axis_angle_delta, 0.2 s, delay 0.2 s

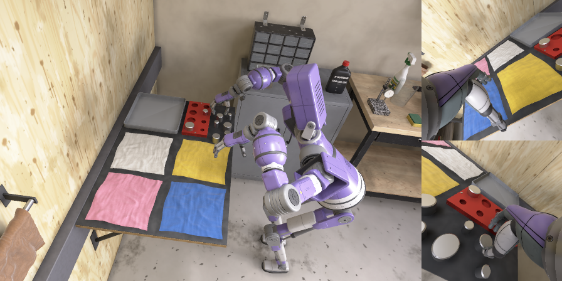R 513 -304 960, 1 0 -100, 100 -1 1, 47, tips 15 16 124, 24 78 125, 6 78 125, -10 40 66. L 455 140 1096, 0 0 -100, -100 0 0, 96, tips 15 12 123, 21 -106 124, 4 -106 125, -13 -107 122. Base. Camera 543 1015 1980, 0 -73 -69, -99 -9 9

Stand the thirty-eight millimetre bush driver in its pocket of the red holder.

right position: -0.5 0.1 -3.0; rotation: 0.18 0.95 0.24 0.3; gripper: 4.8; thumb: 0.0 0.0 0.0; index: 0.0 0.0 0.0; middle: 0.0 0.0 0.0; ring: 0.0 0.1 -0.1
left position: 0.0 0.0 0.0
base: 0.0 0.0 0.0
